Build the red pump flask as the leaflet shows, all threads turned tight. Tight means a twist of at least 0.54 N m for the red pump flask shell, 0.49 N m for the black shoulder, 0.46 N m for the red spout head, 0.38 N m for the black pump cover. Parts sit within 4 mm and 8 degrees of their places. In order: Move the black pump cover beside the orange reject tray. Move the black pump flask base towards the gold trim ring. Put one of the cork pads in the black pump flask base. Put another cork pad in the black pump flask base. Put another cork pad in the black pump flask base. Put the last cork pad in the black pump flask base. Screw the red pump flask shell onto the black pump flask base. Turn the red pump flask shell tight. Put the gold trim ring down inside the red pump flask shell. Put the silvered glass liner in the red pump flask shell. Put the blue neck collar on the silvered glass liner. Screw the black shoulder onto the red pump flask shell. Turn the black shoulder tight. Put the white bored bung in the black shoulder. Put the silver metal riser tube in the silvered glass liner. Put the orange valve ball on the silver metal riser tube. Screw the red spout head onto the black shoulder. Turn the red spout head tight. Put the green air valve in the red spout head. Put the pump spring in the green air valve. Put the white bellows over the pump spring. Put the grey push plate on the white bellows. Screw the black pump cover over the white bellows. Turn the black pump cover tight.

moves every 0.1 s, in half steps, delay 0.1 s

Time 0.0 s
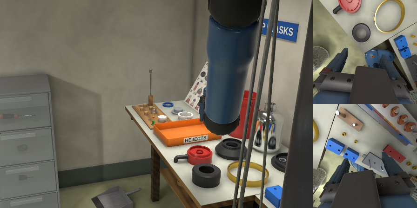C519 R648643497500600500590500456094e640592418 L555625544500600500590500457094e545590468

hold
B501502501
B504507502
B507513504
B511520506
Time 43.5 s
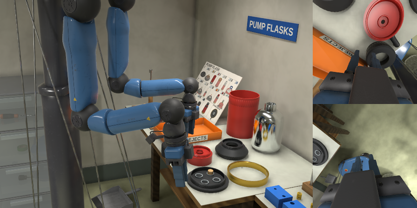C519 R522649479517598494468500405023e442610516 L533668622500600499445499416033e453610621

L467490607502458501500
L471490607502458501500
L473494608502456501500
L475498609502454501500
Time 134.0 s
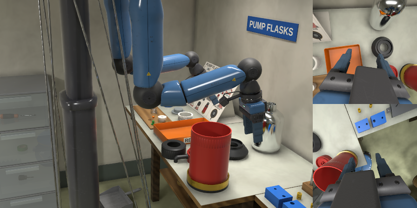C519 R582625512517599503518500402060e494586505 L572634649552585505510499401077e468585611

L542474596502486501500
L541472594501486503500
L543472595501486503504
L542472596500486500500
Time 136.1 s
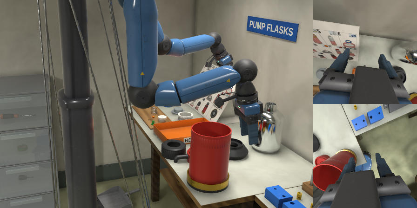C519 R572625507517599501508500400060e484586509 L601621689549587512524500403084e504570640

B487538440
B486541432
B486544427
B485546424
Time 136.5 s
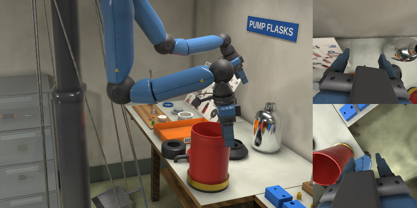C519 R553625501517599498491500400060e464586520 L612621675550586503507500400084e510570645

B485547423
B485547423
B485545426
B486543430
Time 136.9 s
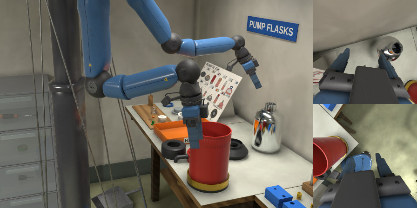C519 R527625498516599494468500405060e445586537 L625621654550586492483500401084e518570648

B487539435
B488535442
B489529451
B491523461
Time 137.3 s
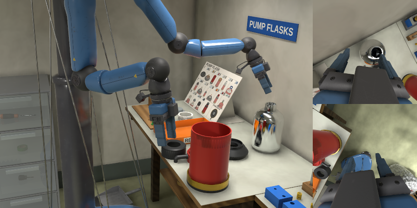C519 R504624501515599491449500414060e433586553 L632621633547586481464500407084e525570649

B494517471
B496511482
hold
hold
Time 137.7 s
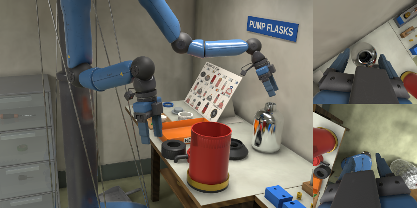C519 R497624503514598490444500417060e430586559 L633621627545586479458500409084e527570649

hold
hold
hold
hold
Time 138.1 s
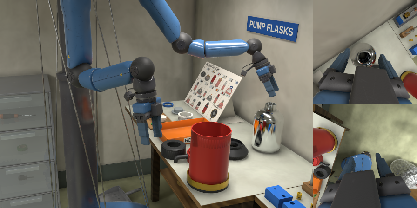C519 R497625502514599490444500417060e430586558 L633621626546587479458500409084e527570649

hold
hold
hold
hold
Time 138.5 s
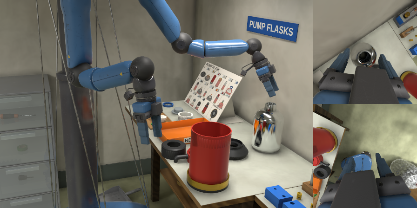C519 R497625503514599490444500417060e430586559 L633621627546586479458500409084e527570649

L498516496
L494534494
L494544494500502500500
L496544495
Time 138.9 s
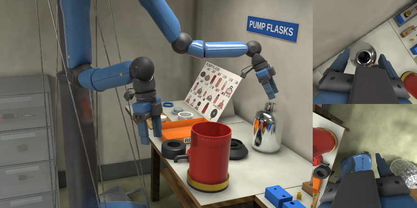C519 R497625502514599490444500417060e430586558 L633626626545587479458500409084e527570649

L499540497
L498538499
L498534499
L500530500
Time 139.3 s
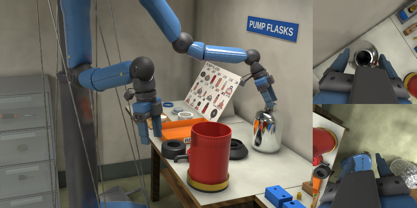C519 R497625503514599490444500417060e430586559 L632635625545587478457500410084e528569648

L500516500
L499504502
hold
L500498500500500500460
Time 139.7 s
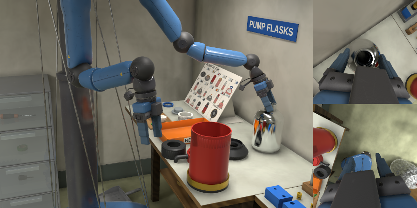C519 R497625503514599490444500417060e430586559 L632638625545587478457500410084e529569648

L500498500500500500460
L500500500500500500460
hold
L500498500500500500460
L500498500500500500470
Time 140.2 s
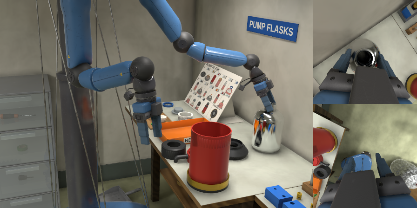C519 R497625503514599490444500417060e430586558 L632638625545587478457500410053e529568648

hold
hold
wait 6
L499500497
hold
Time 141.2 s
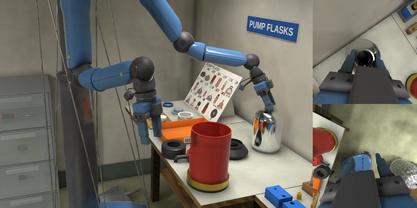C519 R497625503514599490444500417060e430586559 L632638625545587479457500410051e529568648

hold
hold
L499476497
L494452494
L482430480501502498500
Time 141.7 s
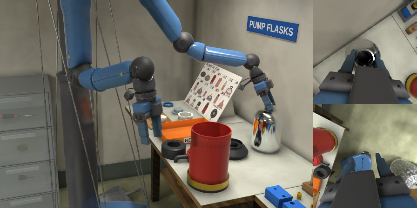C519 R497625503514599490444500417060e430586559 L632636625544587479457500410051e527569648

L461424464501506498500
L453424454499508497500
L452426452498508496500
L451428451498506499500
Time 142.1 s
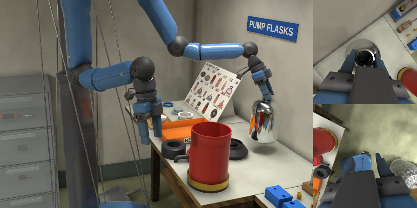C519 R497625502514599490444500417060e430586558 L623619616544587477453500412051e519574646

L453428450498506499500
L453428450499508497500
L451428451499508497500
L451426451498508499500
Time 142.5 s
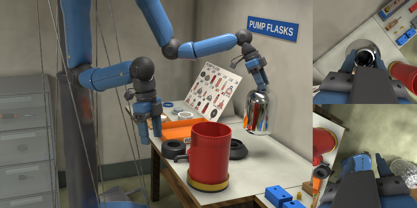C519 R498625503514599490444500417060e430586558 L613606606542587475449500414051e514576643

L451426451498508499500
L451426451499508497500
L452428449499508497500
L452428449498508499500
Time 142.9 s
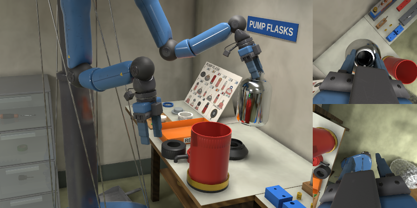C519 R497625503514599490444500417060e430586558 L603591596541587473444500417051e513576639

L452430449498508499500
L445444445499510497500
L437462438499512497500
L432480435498514499500
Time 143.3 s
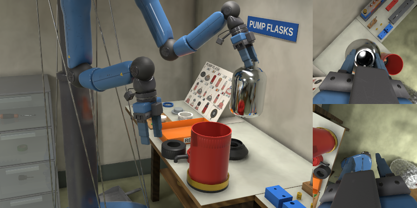C519 R498625503514599490444500417060e430586558 L591579584539587470439501421051e512575633

L429490433500516500500
L429496433500516500500
L430496431498516499500
L430496431498516499500
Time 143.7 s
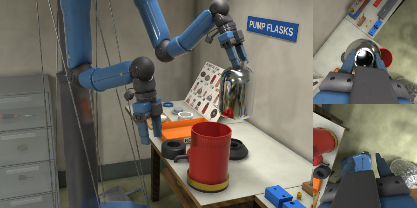C519 R497625502514599490444500417060e430586558 L576577569536587466430500428051e506576629

L429496433500516500500
L429496433500516500500
L432496435500516500500
L442496445499514502500
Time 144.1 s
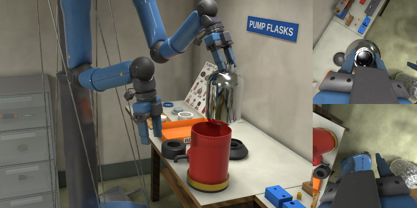C519 R497625502514599490444500417060e430586558 L561577553532587461422501437051e502576623

L456496461499512502500
L475496480
hold
hold
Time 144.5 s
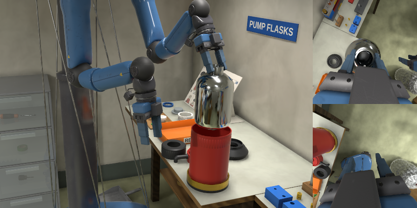C519 R497625502514599490444500417060e430586558 L553577546528587459418500443051e500575621

hold
hold
hold
L486498503
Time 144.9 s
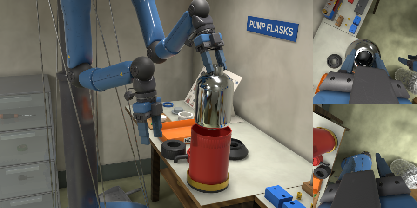C519 R497625502514599490444500417060e430586559 L553577546528587459418500443051e500575621

L478496505
L482496506
L493496503
hold
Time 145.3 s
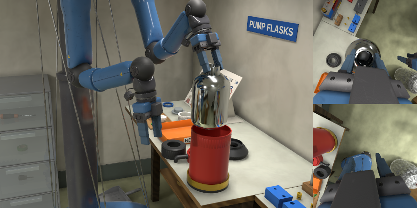C519 R497625502514599490444500417060e430586558 L550577547528587459418500443051e499576622

hold
L500506500
L502516501
L501528503
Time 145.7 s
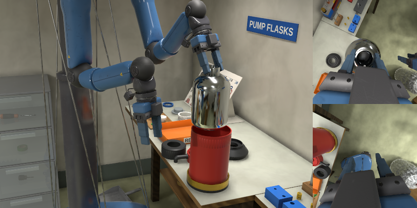C519 R497625502514599490444500417060e430586558 L551580546528587459418500443051e498577623

L498532503
L496538502
L499544502
L497560501
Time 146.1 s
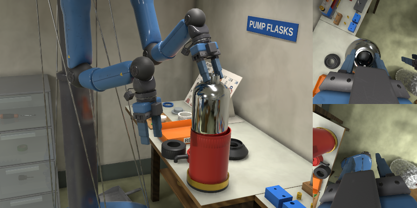C519 R497625503514599490444500417060e430586558 L551588547529586459418500443051e495579627

L496568502
L496570502
L497570501
L497570501
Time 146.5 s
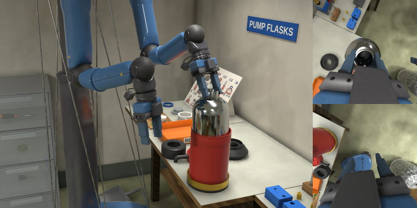C519 R497625503514599490444500417060e430586558 L551604547529587459418501443051e492581633

L496570500
L496570500
L497570501
L497560501
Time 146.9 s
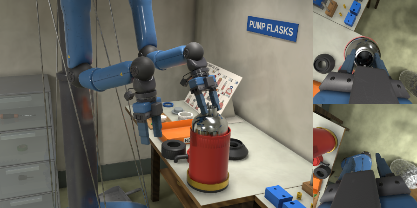C519 R497625502514599490444500417060e430586559 L551622547529587459418500443051e489582636

L496550502
L494528501
hold
hold
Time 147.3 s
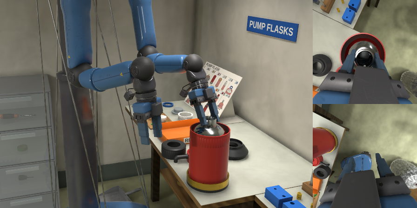C519 R497625502514599490444500417060e430586558 L551627547529587459418500443051e489583637

hold
L500496500
L501500498
L505502496
L503504495
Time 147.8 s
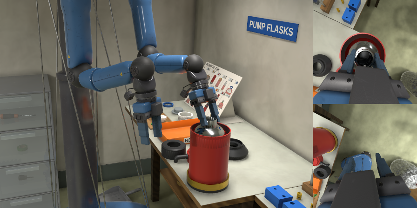C519 R497625502514599490444500417060e430586558 L551628546529587459418500443051e489582636

L501506498
L498506499
L497504501
L498504499
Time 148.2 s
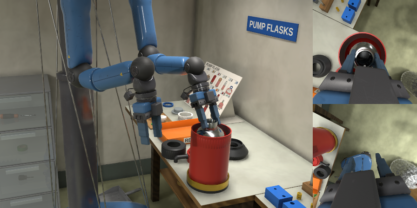C519 R497625502514599490444500417060e430586559 L552630546528587460418500443051e490582635

hold
hold
L499502502498500499515
hold
hold
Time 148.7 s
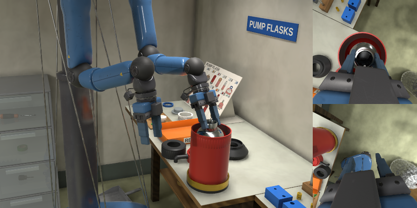C519 R497625502514599490444500417060e430586559 L552630546529587459418500443051e490582635

hold
hold
L500498500
hold
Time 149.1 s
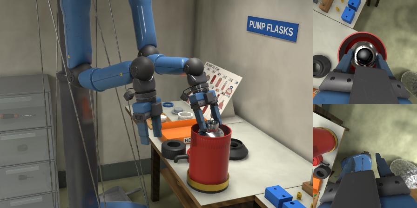C519 R497625503514599490444500417060e430586559 L552630546529587459418500443066e490582636

hold
L503500495
L507500493500500500472
hold
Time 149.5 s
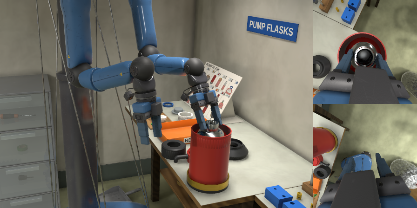C519 R497625503514599490444500417060e430586559 L552630545529587459418500443066e490582635

hold
hold
hold
hold
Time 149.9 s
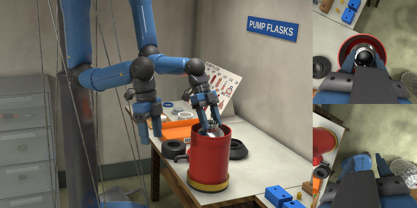C519 R497625502514599490444500417060e430586558 L553630545529587459418500443051e490582635

hold
L500496500
L500492500
L501492503
L502492504
L501496506
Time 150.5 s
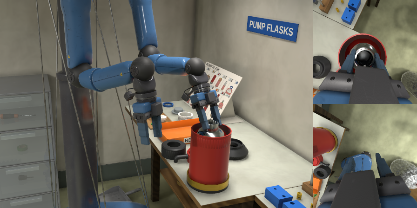C519 R497625502514599490444500417060e430586558 L553630545529587459418500443051e490582635

L499498502
L499500502
L500502500
hold
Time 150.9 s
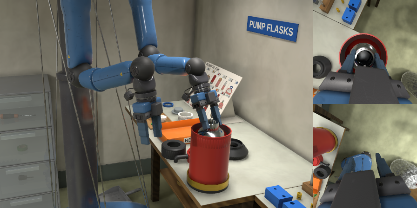C519 R497625502514599490444500417060e430586558 L553630546529587459418500443051e490582635

hold
L497500501500500500515
hold
hold
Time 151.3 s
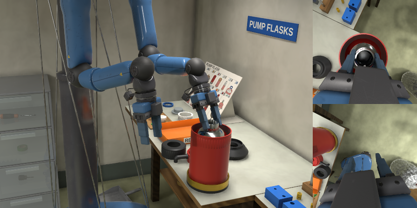C519 R497625503514599490444500417060e430586559 L553630546529587459418500443051e490582635

hold
hold
hold
L502496501
L500476500
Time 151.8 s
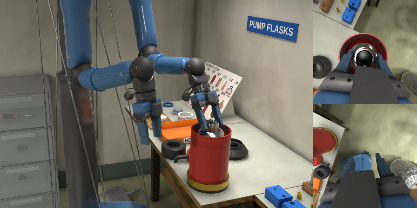C519 R497625503514599490444500417060e430586559 L553630546529587459418500443066e490582635

L500452500
L502438504
L509436515500498500500
L527446540502488501500
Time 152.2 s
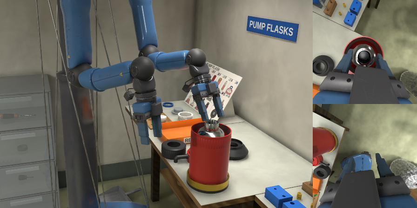C519 R497625502514599490444500417060e430586558 L554618547529587459418500442066e491582635

L543458567501478503503
L553464582501474503500
L559468588503474502500
L557470590503474502500
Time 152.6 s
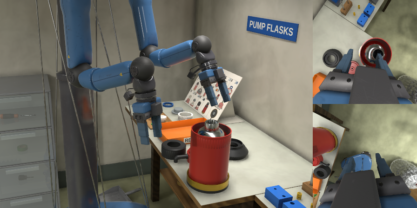C519 R497625503514599490444500417060e430586558 L564609564534588466430499429066e492583639

L555470590503472502505
L547472595503472502500
L537474600502472501500
L525476605501468498500
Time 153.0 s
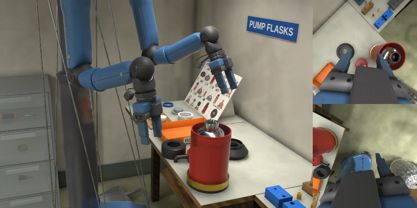C519 R497625502514599490444500417060e430586559 L575603584539589474446499416071e493583643

L511478608501466498500
L499482608500466496500
L491484610500466496503
L487484609500468496500
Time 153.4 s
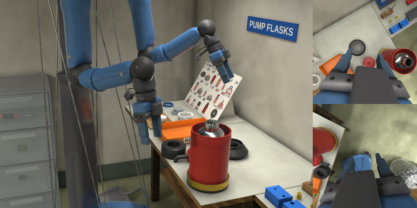C519 R497625503514599490444500417060e430586558 L575599611547587486472500404071e486585650

L485486608499468497504
L485486608499466497500
L487486609500466496503
L487486609500468496500
